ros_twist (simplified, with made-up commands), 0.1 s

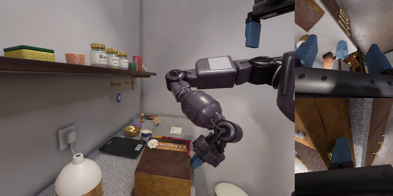R 443 -253 68, 36 -46 -81, -63 52 -57, 0. L 457 -41 470, 0 0 -100, 0 100 0, 94. Camera 829 89 390, -47 -87 -15, -88 47 1

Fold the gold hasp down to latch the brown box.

right_twist: {linear: {x: -0.008, y: 0.001, z: 0.003}, angular: {x: 0.00, y: 0.00, z: 0.00}}
right_gripper: {position: 0.000}
left_twist: {linear: {x: 0.000, y: 0.000, z: 0.000}, angular: {x: 0.00, y: 0.00, z: 0.00}}
left_gripper: {position: 0.094}
